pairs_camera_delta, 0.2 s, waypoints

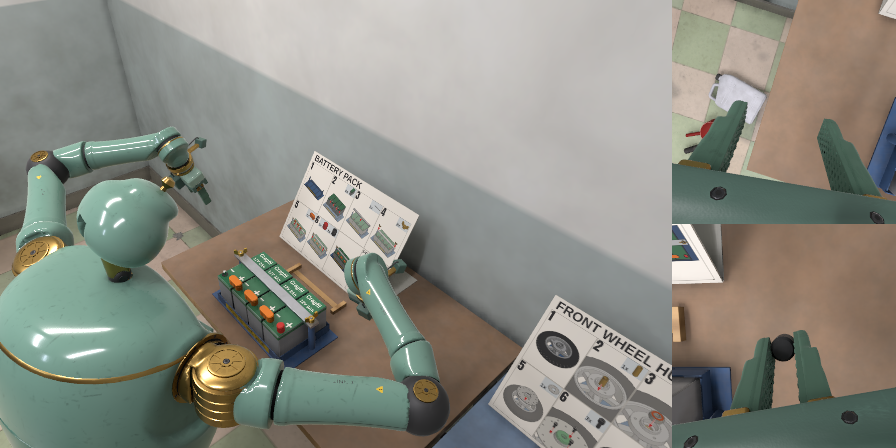R 103 219 1155, 20 56 80, 80 39 -47, 18. L -392 -87 1393, 13 54 83, 72 53 -45, 60. Base. Camera 1800, 2 -78 -62

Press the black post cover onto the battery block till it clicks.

R: position x=-52 y=-18 z=+12 rotation rx=-0.3 ry=-5.0 rz=-3.5 grip=-18 | L: position x=+0 y=+0 z=+0 rotation rx=-0.1 ry=+0.0 rz=+0.0 | base forward=+0 left=+0 turn_left=+0.0
